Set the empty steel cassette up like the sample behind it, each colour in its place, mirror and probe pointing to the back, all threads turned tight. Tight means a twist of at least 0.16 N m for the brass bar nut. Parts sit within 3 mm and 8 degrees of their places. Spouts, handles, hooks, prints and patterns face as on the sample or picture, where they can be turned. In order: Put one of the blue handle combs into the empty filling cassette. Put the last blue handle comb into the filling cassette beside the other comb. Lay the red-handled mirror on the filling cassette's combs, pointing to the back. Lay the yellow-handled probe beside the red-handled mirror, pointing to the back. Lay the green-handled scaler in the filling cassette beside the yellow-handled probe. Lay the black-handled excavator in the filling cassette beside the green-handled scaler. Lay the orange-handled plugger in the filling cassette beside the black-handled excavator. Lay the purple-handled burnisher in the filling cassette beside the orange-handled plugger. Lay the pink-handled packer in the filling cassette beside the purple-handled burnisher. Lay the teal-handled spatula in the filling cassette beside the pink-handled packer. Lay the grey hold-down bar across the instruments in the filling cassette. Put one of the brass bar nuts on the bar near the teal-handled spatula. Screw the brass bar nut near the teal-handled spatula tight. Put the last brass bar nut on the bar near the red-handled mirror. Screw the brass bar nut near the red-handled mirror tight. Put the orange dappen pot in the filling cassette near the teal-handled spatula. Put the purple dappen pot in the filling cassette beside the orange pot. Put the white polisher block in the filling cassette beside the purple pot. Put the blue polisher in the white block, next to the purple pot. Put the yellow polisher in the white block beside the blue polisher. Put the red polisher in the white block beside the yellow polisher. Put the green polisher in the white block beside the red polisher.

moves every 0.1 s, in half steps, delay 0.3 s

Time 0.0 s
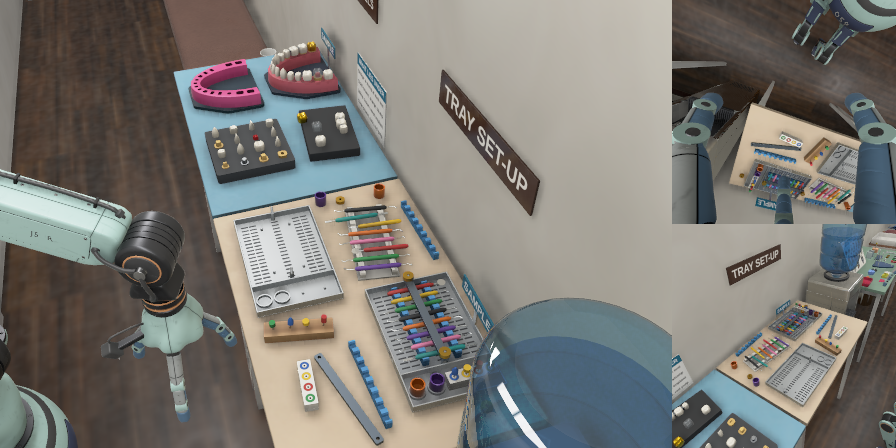C543 R436714404500600500485500599142t500418647i571541647m429541647e352630412

hold
B502501500
B507505500
B514511500
B521517501
B527522501
B533526501
B538529501
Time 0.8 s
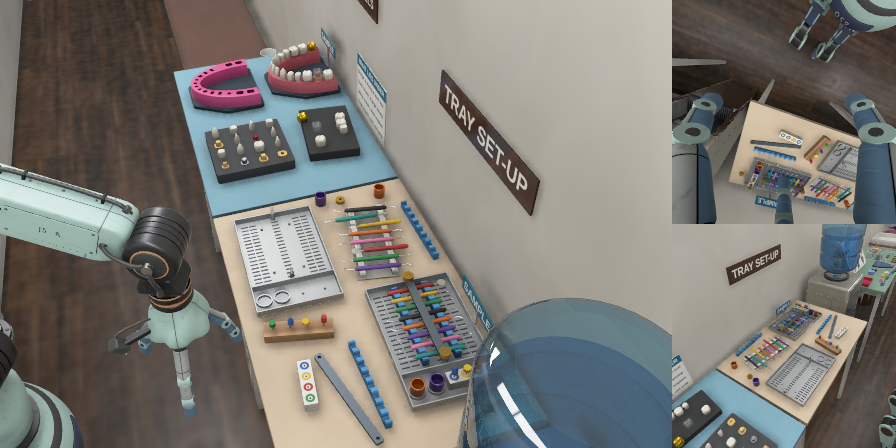C543 R441714409500600500485500599142t500418647i571541647m429541647e357630416

B541532501
B544534501
B546536501
B547537501
B546536501
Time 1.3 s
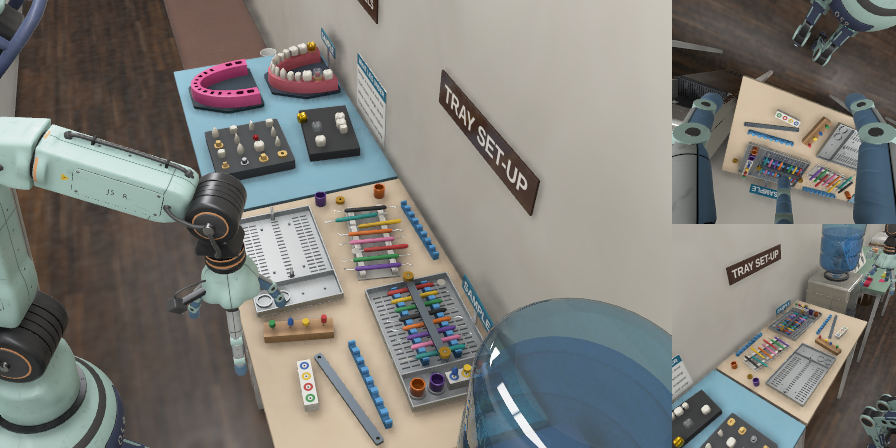C543 R459714429500600500485500599142t500418647i571541647m429541647e375630435

B545535502
B543533502
B539530501
B535527501
B530523501
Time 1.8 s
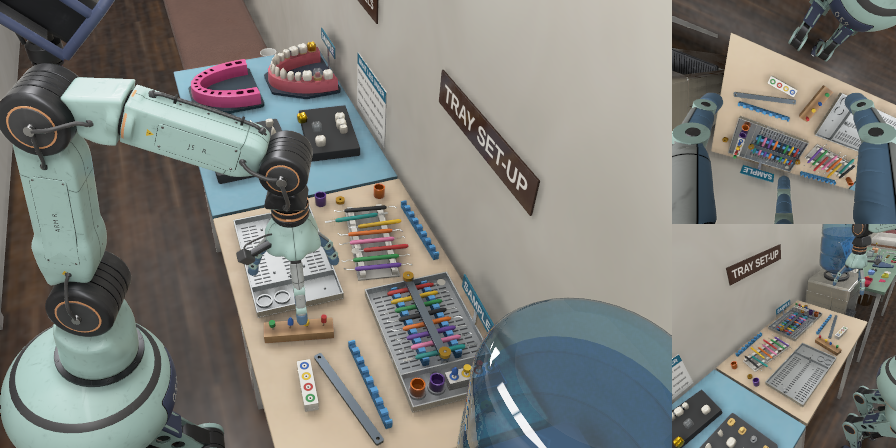C543 R481714452499600500484500599142t500418647i571541647m429541647e397630459

B524519500
B518514500
B511509500
hold
hold
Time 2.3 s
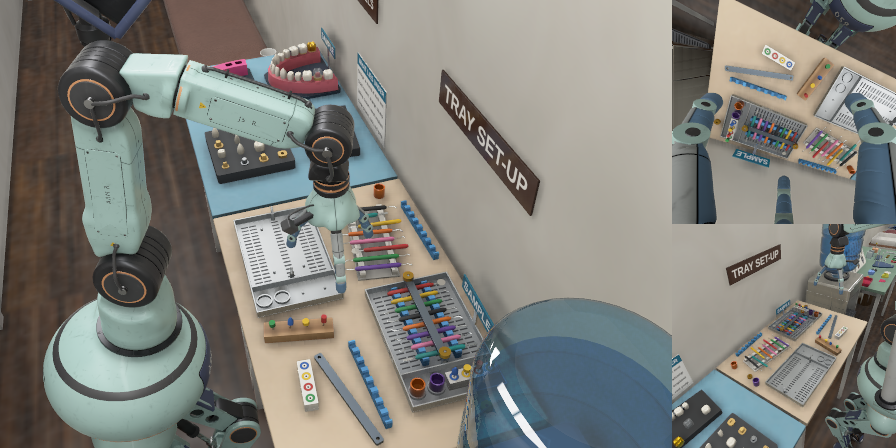C543 R495714467499600500484500599142t500418647i571541647m429541647e410630473

hold
R501504496t500512500i490494500m510494500 B501500500
R505510497500502500500
R508520494500504500500t500510499i491495499m509495499
R508530488500506500500t500507499i491495499m509495499
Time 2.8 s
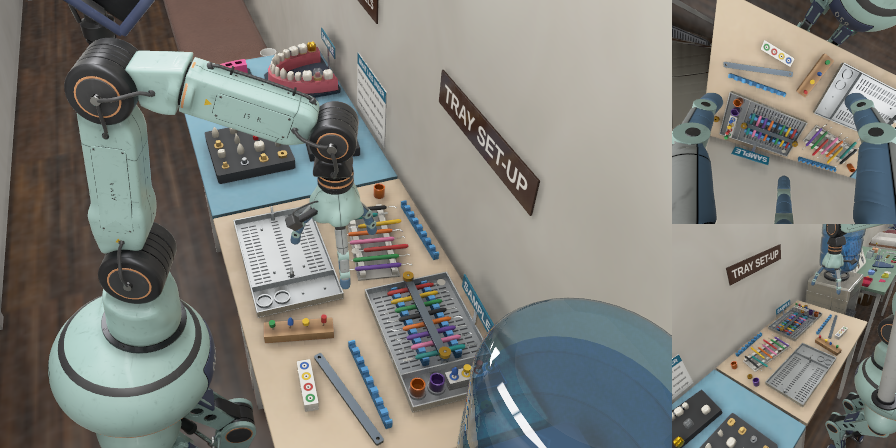C543 R495714467500600500484500599142t500421647i568539647m432539647e411630474

R509542484500508500500t500506500i490495500m510495500
R513550483500510500500t500506500i490494500m510494500
R516554482500510500500t500506500i489494500m511494500
R514556481498508499500t500507500i490494500m510494500
R512558481498508499500t500508500i490494500m510494500
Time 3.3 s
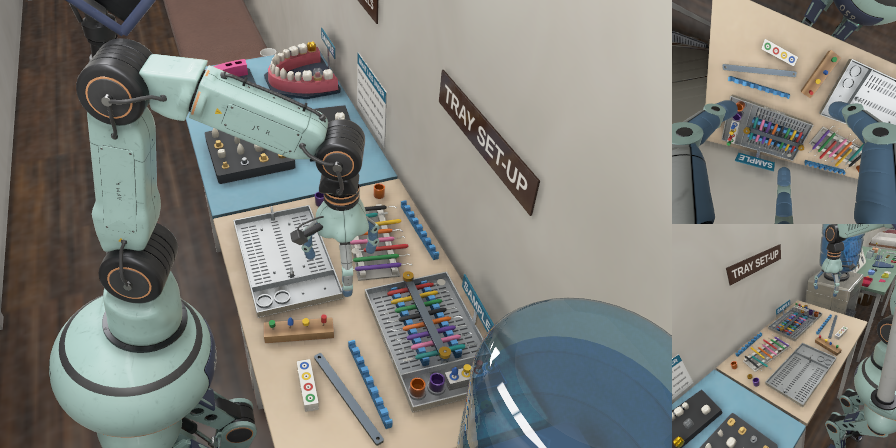C543 R498723464499600500490500600107t500436647i552530647m448530647e417630473

R514558481501510498500t500508500i490494500m510494500
R514556481501510498500t500509500i490494500m510494500
R514556481500510500500t500509500i496497500m504497500
R514556481500510500500t500511500i496498500m504498500
R514558481499508498500t500504500i499499500m501499500
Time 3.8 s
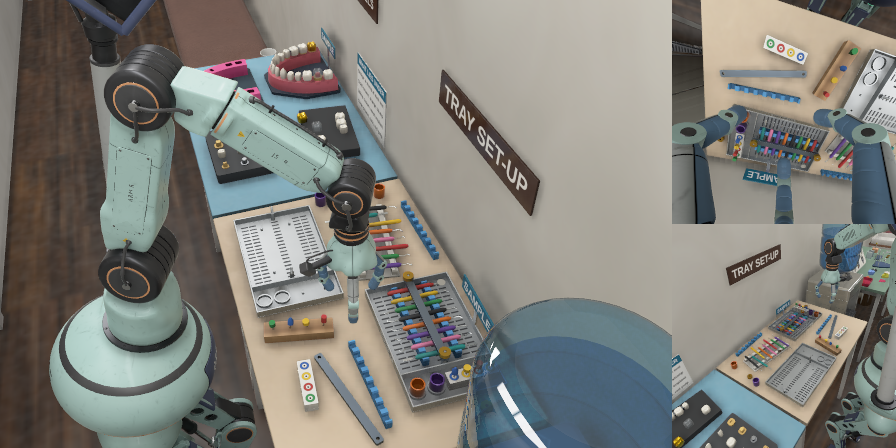C543 R502739459500600500499500600075t500448647i537521647m463521647e427633472

R514556481499508498500t500508499i486492497m514492497
R514556481500510500500t500504500i499500500m501500500
R514556481500510500500t500505500
R514556481499508498500
R513556483499508498500
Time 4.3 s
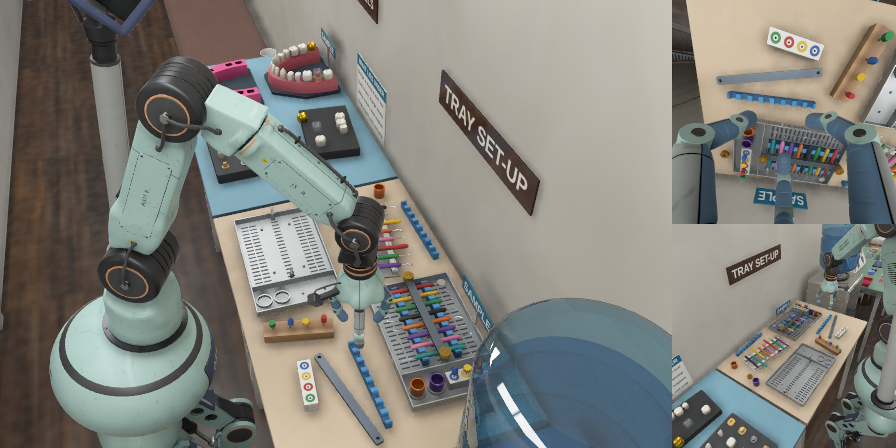C543 R505755454499600500508500600053t500460646i528516646m472516646e440637469

R513554483500510500500
R513548485500508500500
R510540486500506500500
R507532490500506500500
R505524491
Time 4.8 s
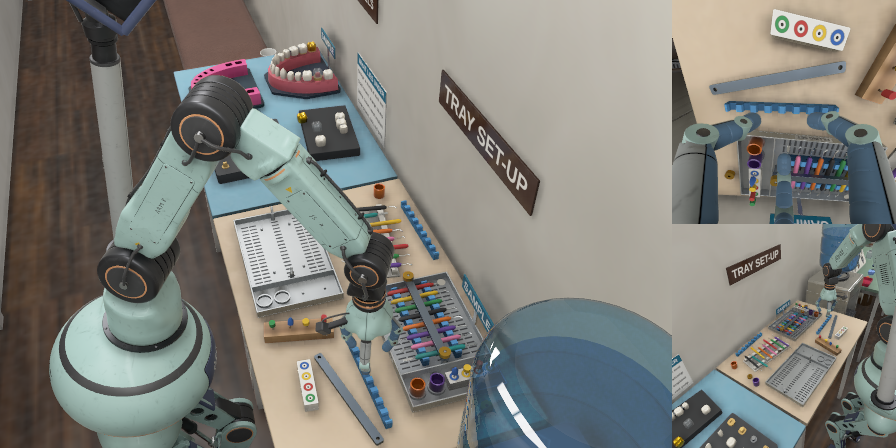C543 R509769449500600500516500599060t500462646i533519647m467519647e451643465

R504516495499502498500
R502510499
R500504500
hold
R500500500
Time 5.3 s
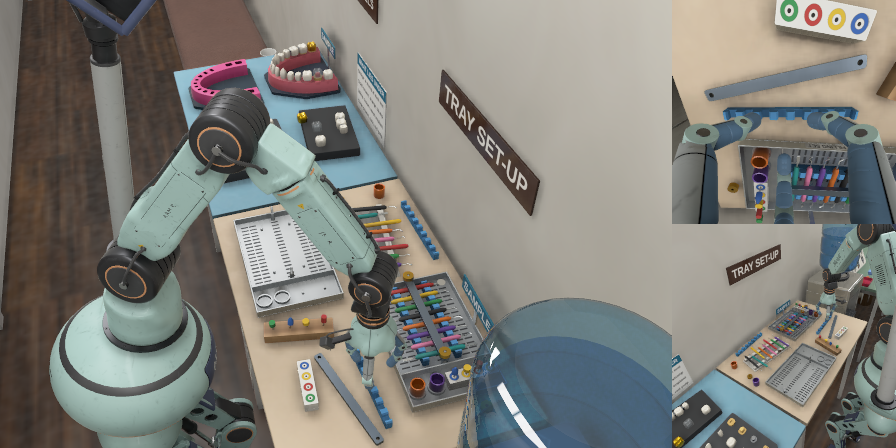C543 R510776447500600500519500598060t500462646i533519647m467519647e456646463

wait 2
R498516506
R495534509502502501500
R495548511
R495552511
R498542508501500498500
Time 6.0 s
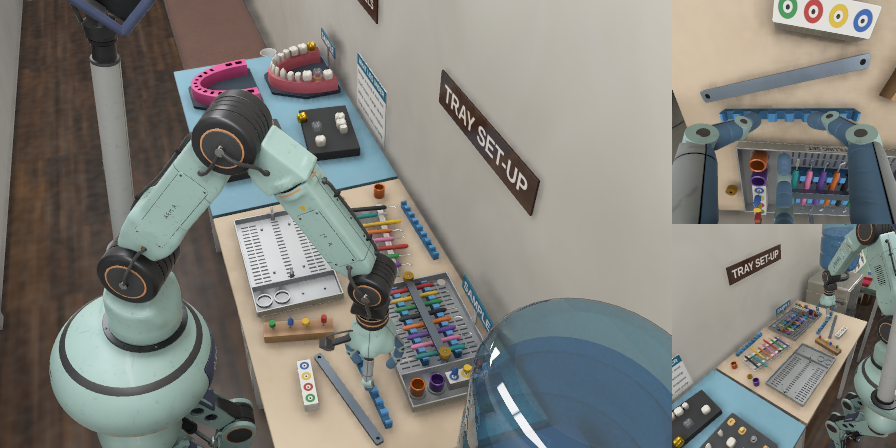C543 R510779448500600500520500598060t500462646i533519647m467519647e458648463

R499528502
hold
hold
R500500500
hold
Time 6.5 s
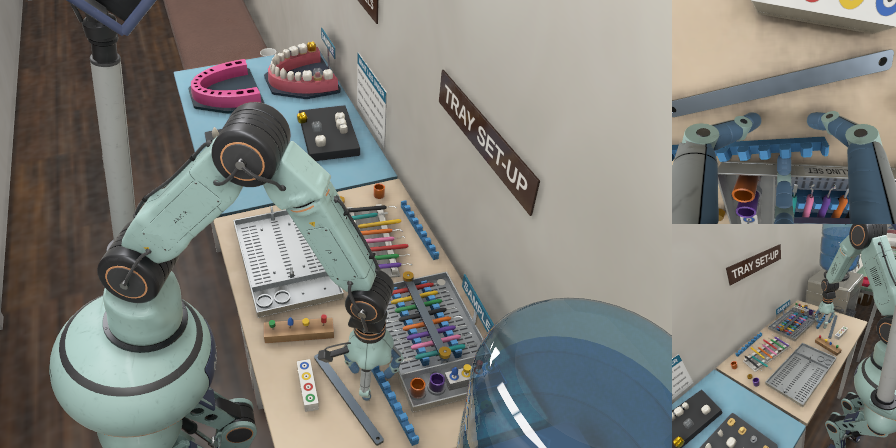C543 R509789450501600501520499598060t500462646i533519647m467519647e464652462

R500498500
R501486498500502500500
R503474497500506500500
R507470490500518500500
R511474482500530500500
R514478479502534501500
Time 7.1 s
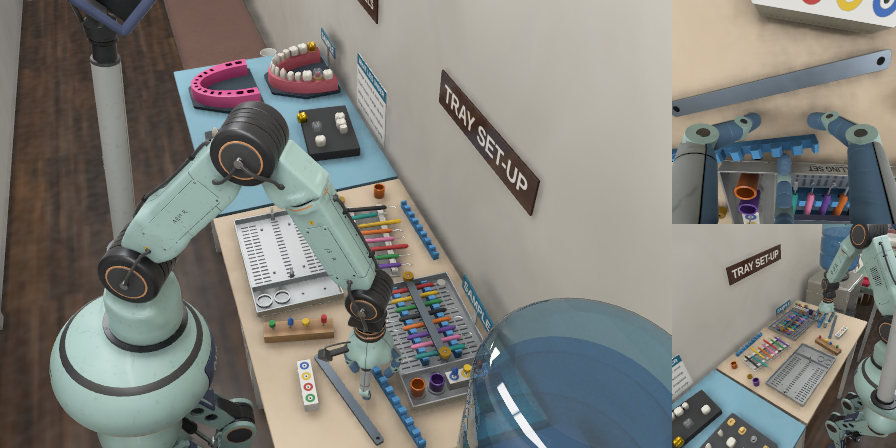C543 R509786450501600501522499598060t500462646i533519647m467519647e462651463

R516482480502536501500
R516484480499536502500
R514488481499536502500
R516490480500536500500
R516492480500536500500
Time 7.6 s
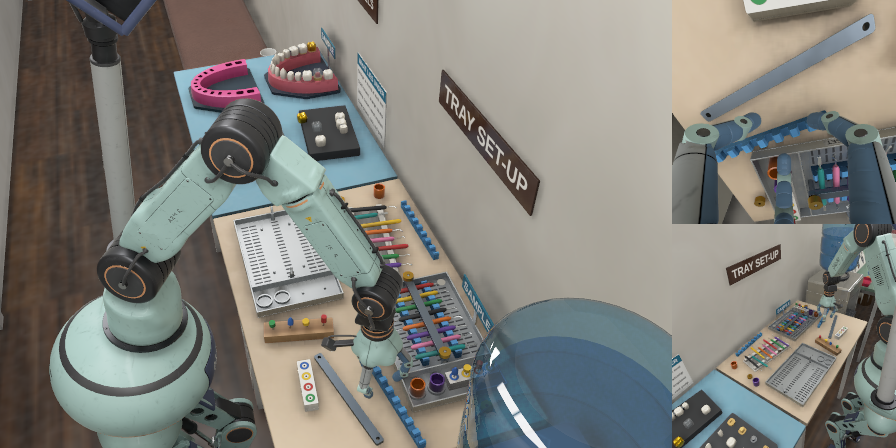C543 R513780444501600501551499586060t500462646i533519647m467519647e460650461

R516494480500536500500
R514496479500536500500
R514498479500536500500
R516500480501534498500
R516508480501534498500
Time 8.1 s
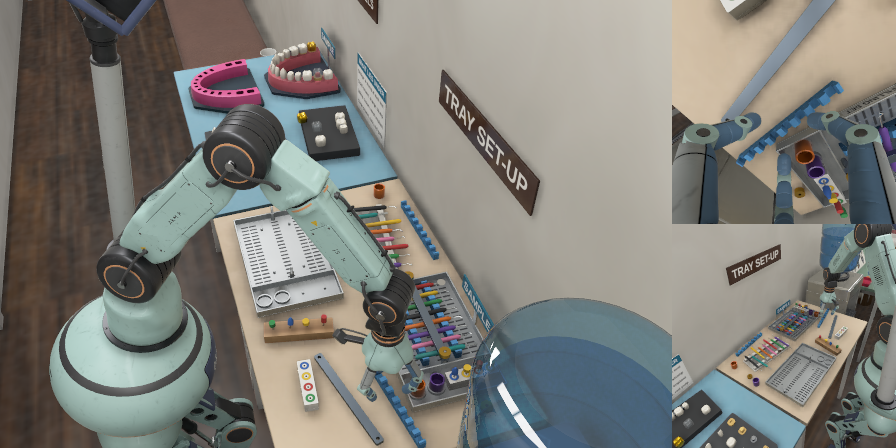C543 R517778439500600501577499564060t500462646i533519647m467519647e461651459

R514516481500534500500
R510520488500524500500
R506520495500510500500
R502514499
hold
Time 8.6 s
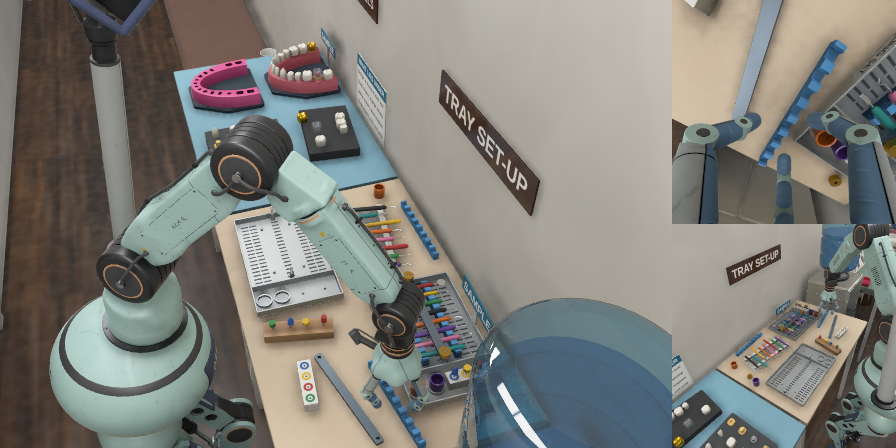C543 R521781434501600501592499538060t500462646i533519647m467519647e465654456

hold
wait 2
R504502495504498495500
R508508488505494489500
R508516486506494487500
R509524490505494491500
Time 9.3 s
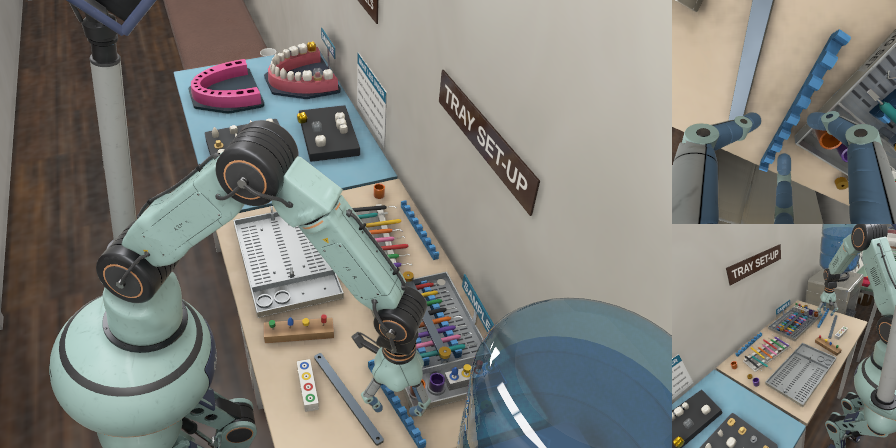C543 R522782434501600501593498538060t500462646i533519647m467519647e466655455

R506524495502496494500
R502518499
R502508501
hold
hold
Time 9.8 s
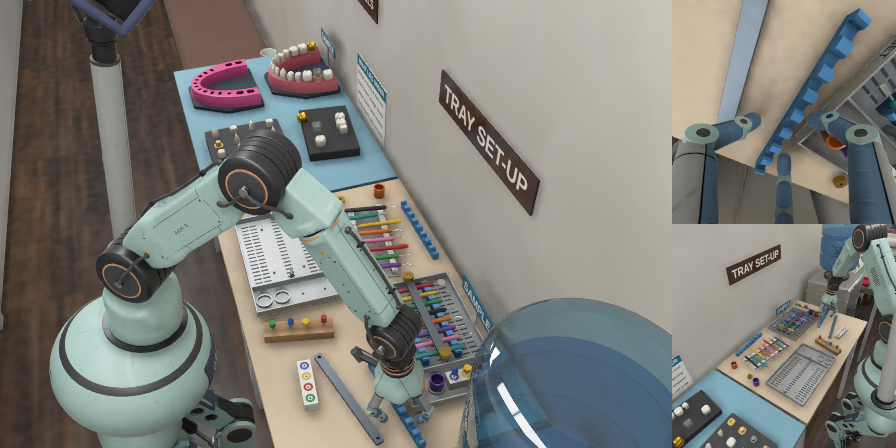C543 R524787432509599505590490541060t500462646i533519647m467519647e467658452

Rt500510500i501501500m508495500
Rt500508504i499500500
Rt500508504i490494500
Rt500510502
Rt500515499
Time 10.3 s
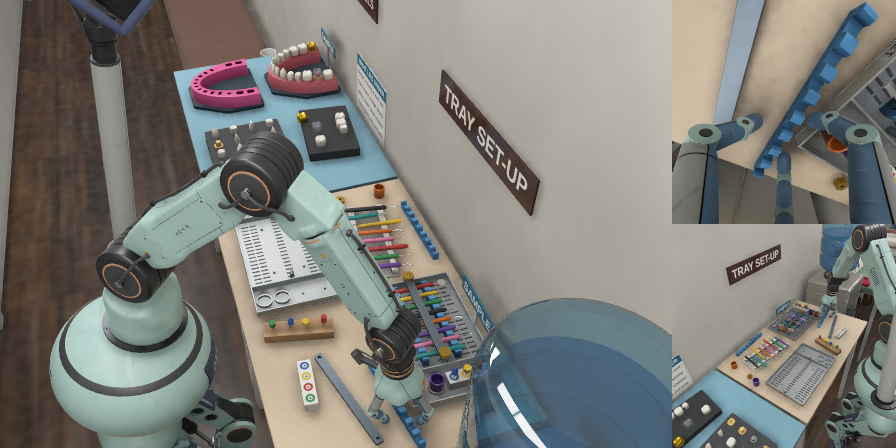C543 R524788432510599505590489541052t500469647i533519647m472516647e468658452

Rt500517497m501499500
Rt500514497
Rt500509498
Rt500511496
Rt500514494m501497500
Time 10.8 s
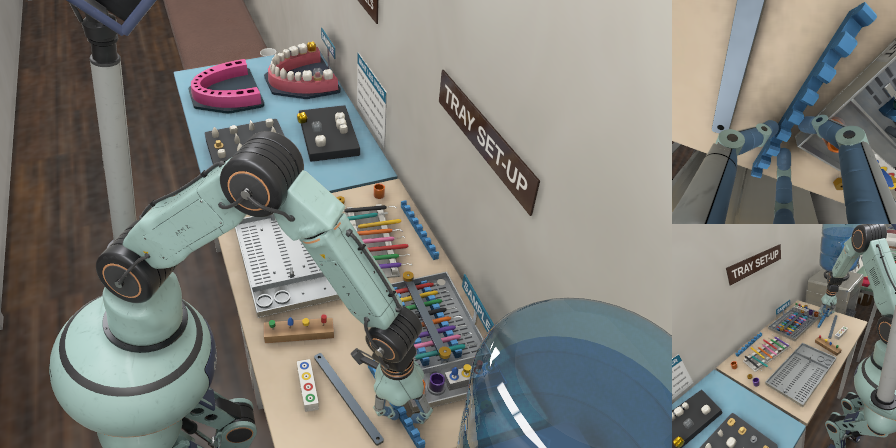C543 R524788432510599505590489541030t500487648i524514647m475515647e468658452

Rt500516492m501496499
Rt500517491m501493499
R500498500t500516490m502490497
R499486502m502487497
R496468507
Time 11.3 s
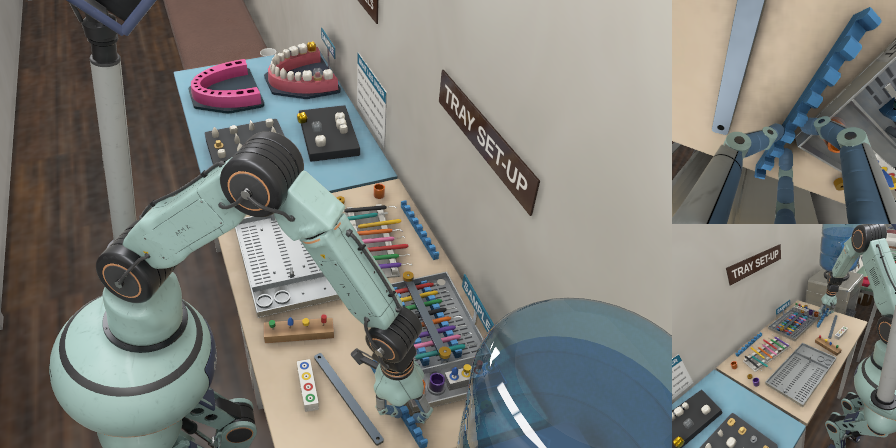C543 R524788432510599505590489541029t500492647i523518647m475518647e468658452

R482452526500502500500
R467444549
R455448568500504500500
R448460579
R446468584501504502500
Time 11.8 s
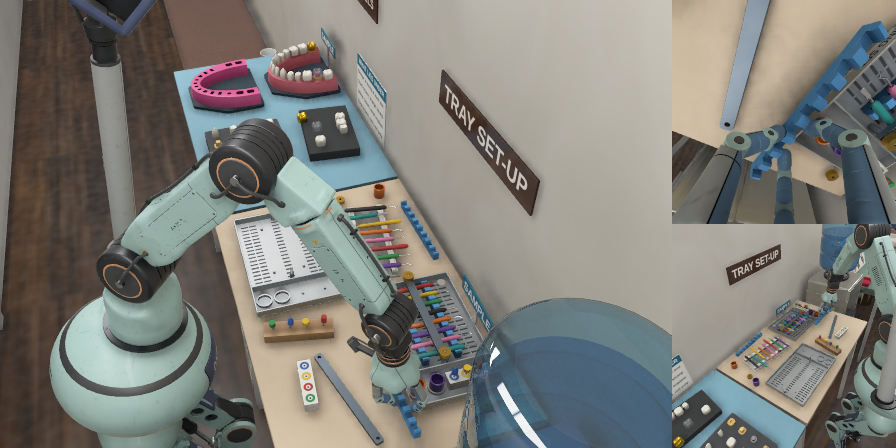C543 R520779437510599505591489541029t500493646i522521647m474515647e461651457

R443474588501504502500
R441480589499504502500
R441482589500504500500
R443486590502504501500
R443488590501504502500
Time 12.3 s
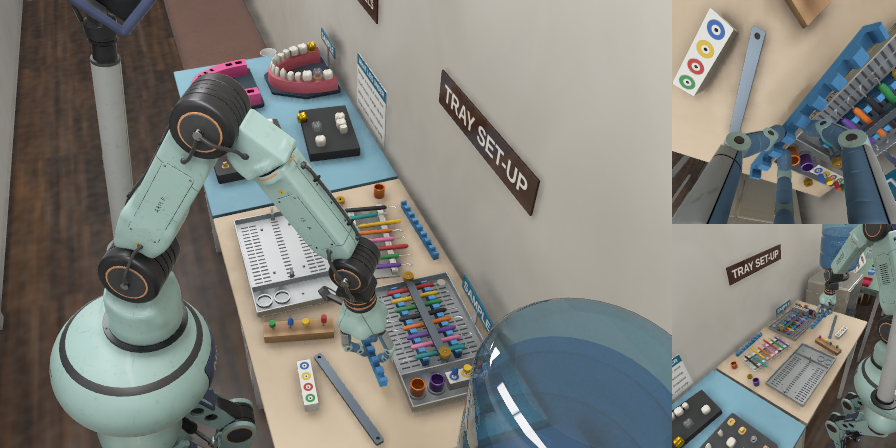C543 R505770460510599503592490537029t500493646i522521647m474515647e446640469

R443490590501504502500
R441494589502504501500
R440496591502504501500
R442498592501504502500
R442500593501504502500
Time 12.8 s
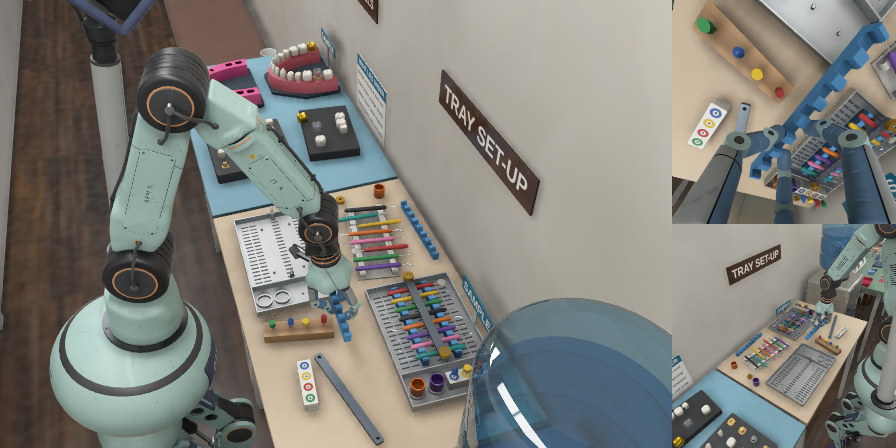C543 R489767484510599503594490533029t500493646i522521647m474515647e432634476

R440502591502504501500
R440506591502504501500
R442508592501504502500
R442514592501504502500
R442518592501504502500
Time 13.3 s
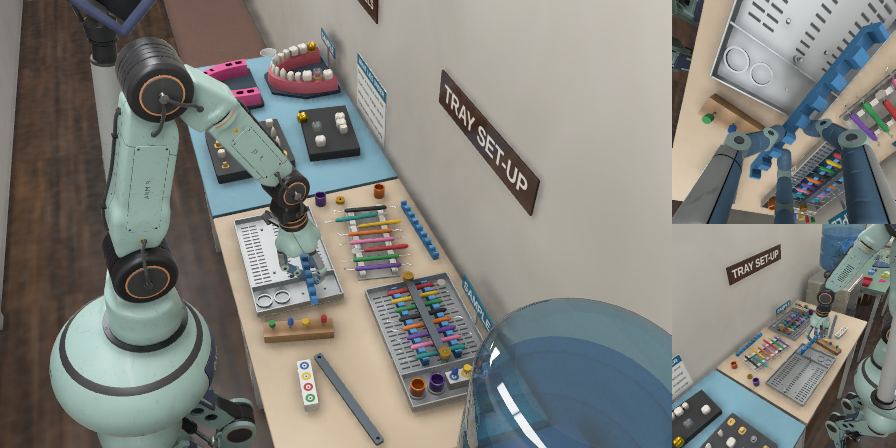C543 R473767508510599502595490530029t500493646i522521647m474515647e426633480

R443524590501504502500
R445532584502504501500
R454542574502504501500
R465546556
R480542534
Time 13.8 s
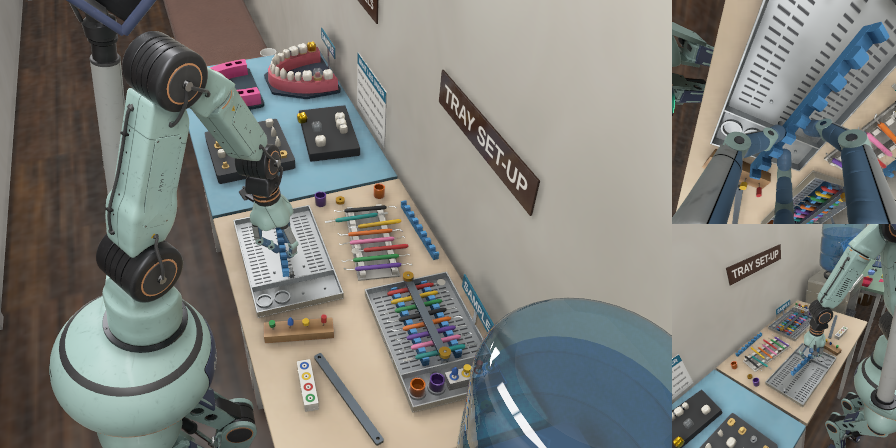C543 R457773532510600501596490526029t500493646i522521647m474515647e430635492

R492530512
R499516502
hold
R500500500502500501500
hold
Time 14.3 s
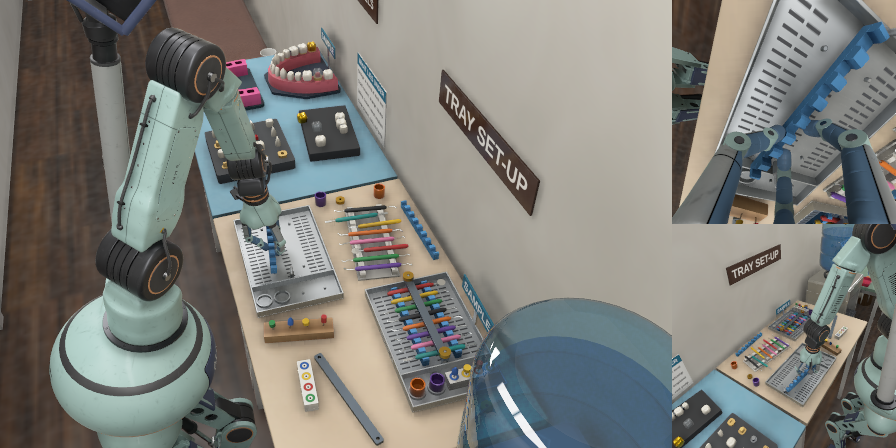C543 R452782540509600501596491525029t500493646i522521647m474515647e434641504

hold
hold
R499486502500494500500
R499474502500486500500
R499472502500476500500
R499478504500468500500
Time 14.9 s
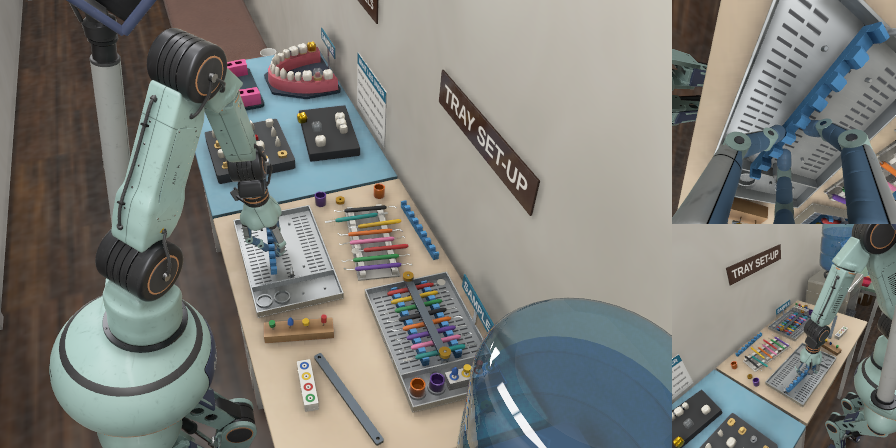C543 R452782540509600502596491525029t500493646i522521647m474515647e433640502

R500482506501464498500
R501486504501464498500
R499488504500464500500
R499490504500464500500
R499490504500462500500
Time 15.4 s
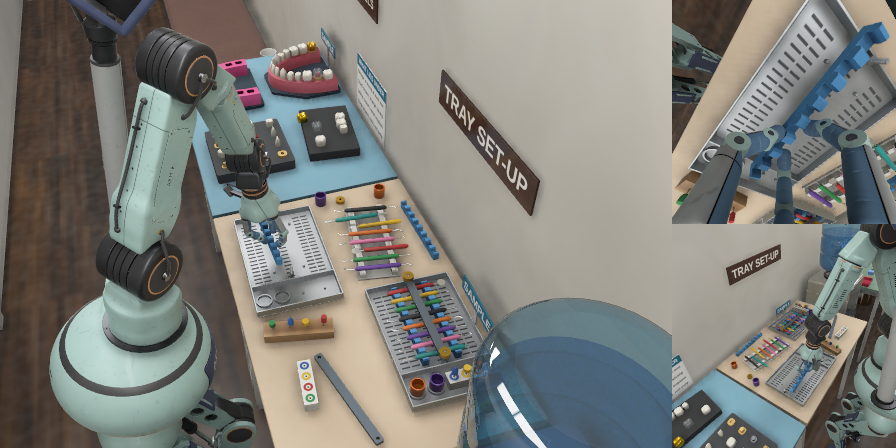C543 R452775541509599505586490550029t500493646i522521647m474515647e430637497

R499492504500462500500
R500494506501464498500
R500494506501464498500
R499494504500464500500
R499496504502464501500
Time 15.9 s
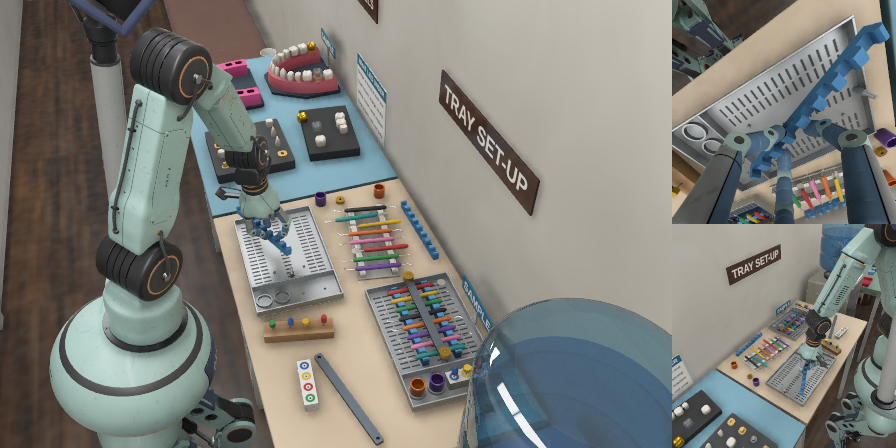C543 R452773542507599508564490576029t500493646i522521647m474515647e429636495

R499496504502464501500
R499496504500464500500
R501496504500464500500
R501498504500464500500
R499498504502462501500
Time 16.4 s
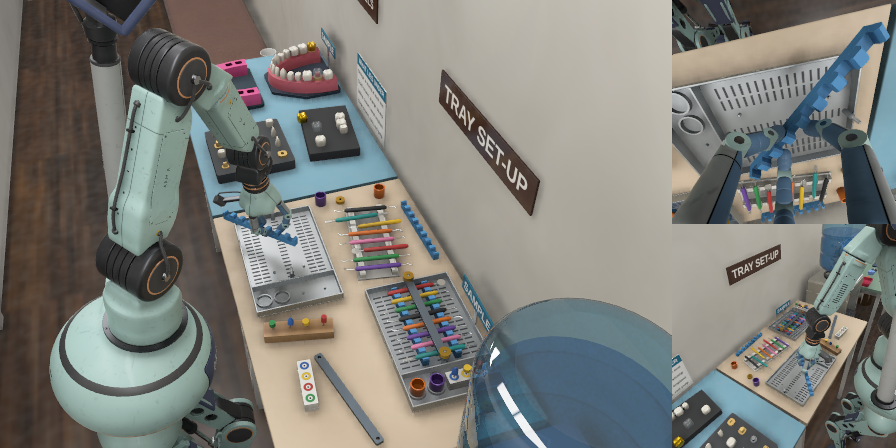C543 R451772544504599511534489593029t500493646i522521647m474515647e429636494

R499498504502462499500
R501498504501464498500
R500498506500464500500
R500498506500464500500
R499500504502464501500
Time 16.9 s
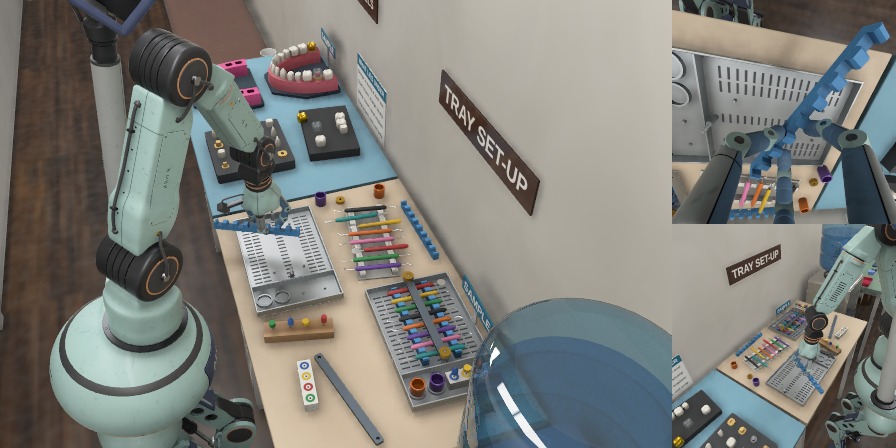C543 R451771545501599512500488599029t500493646i522521647m474515647e430636494

R499500504502462501500
R501500504500462500500
R500500506500464500500
R498500506500464500500
R499500504502464501500
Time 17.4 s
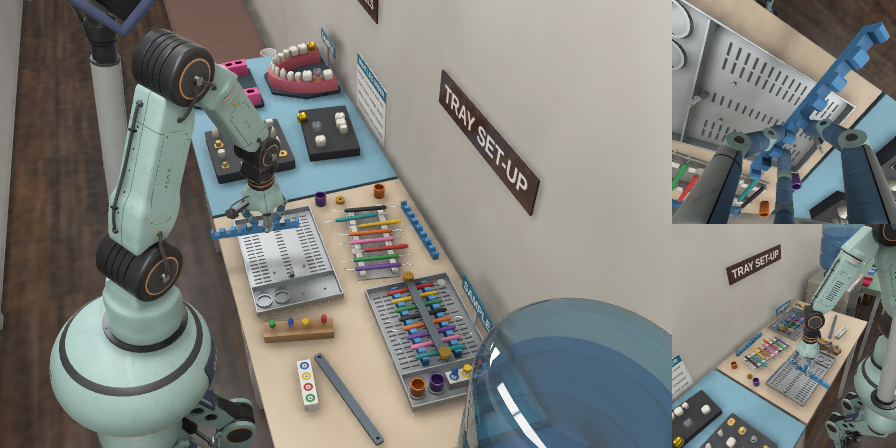C543 R451771546496599513467487593029t500493646i522521647m474515647e431637495

R501502504502464501500
R501502504500464500500
R501502504500464500500
R498502506499464502500
R498502506499464502500
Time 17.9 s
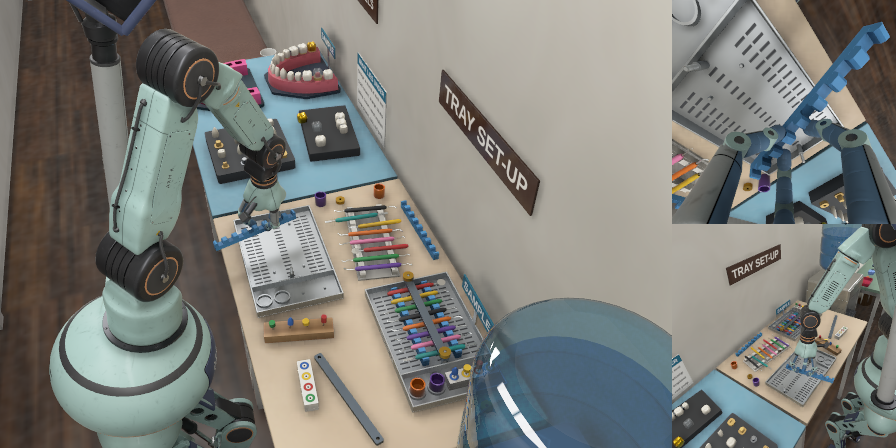C543 R451771547492599511437486576029t500493646i522521647m474515647e432638497

R501504504502464501500
R501504504502464501500
R500504506500464500500
R498504506500464500500
R499506504500464500500
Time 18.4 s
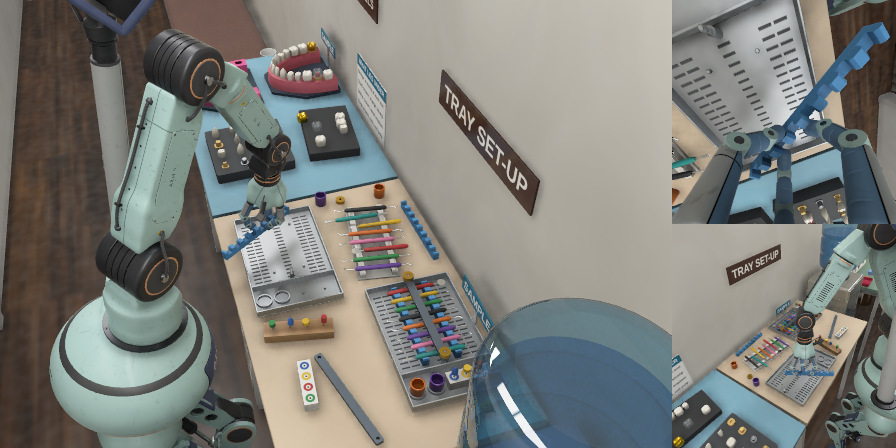C543 R451772549488599508415485550029t500493646i522521647m474515647e434639499

R501506504500462500500
R500506506499464502500
R498508506499464502500
R498510506500464500500
R498510506500464500500
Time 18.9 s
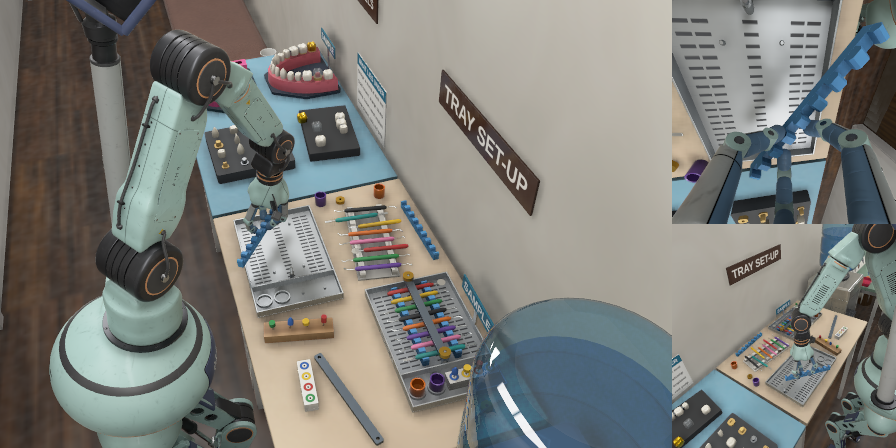C543 R451774550485599504403485518029t500493646i522521647m474515647e436641503

R499512504500464500500
R501514504500464500500
R500518506499464502500
R498524506499468502500
R499516504500480500500
